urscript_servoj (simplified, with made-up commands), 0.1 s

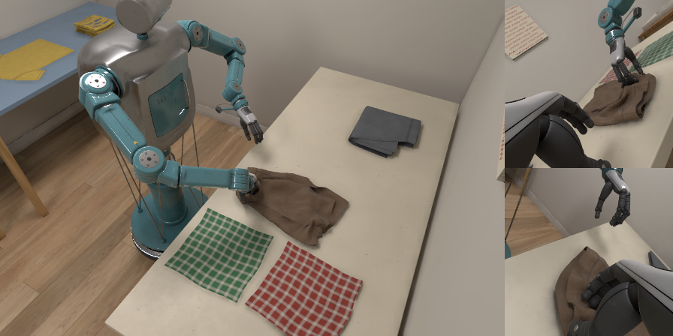R joints 70 21 -80 59 105 -62 -74, 525 -81 811, 0 0 -100, -14 99 0, 34, tips 16 22 124, 22 71 125, 4 72 124. L joints 20 60 -56 132 -13 -43 66, 412 162 862, 38 -18 -91, -82 38 -42, 52, tips 15 -14 124, 21 -80 125, 4 -81 125. Torso joints 310. Base. Camera 985 -851 1852, -35 62 -71, 87 50 0
right: servoj([1.2161, 0.3739, -1.3889, 1.0217, 1.8269, -1.0824, -1.2883])
right: rq_move(164)
right: set_thumb([0.016, 0.022, 0.124])
right: set_index([0.022, 0.071, 0.125])
right: set_middle([0.004, 0.072, 0.124])
left: servoj([0.3472, 1.0391, -0.9804, 2.3014, -0.2203, -0.7426, 1.1438])
left: rq_move(117)
left: set_thumb([0.015, -0.014, 0.124])
left: set_index([0.021, -0.080, 0.125])
left: set_middle([0.004, -0.081, 0.125])
set_torso([0.310])
set_base([0.000, 0.000, 0.0000])

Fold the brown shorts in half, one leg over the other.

right: servoj([1.2165, 0.3735, -1.3891, 1.0220, 1.8267, -1.0822, -1.2874])
right: rq_move(163)
right: set_thumb([0.016, 0.025, 0.124])
right: set_index([0.021, 0.072, 0.125])
right: set_middle([0.004, 0.075, 0.124])
left: set_thumb([0.015, -0.013, 0.124])
left: set_index([0.021, -0.081, 0.125])
set_base([0.000, 0.000, 0.0001])
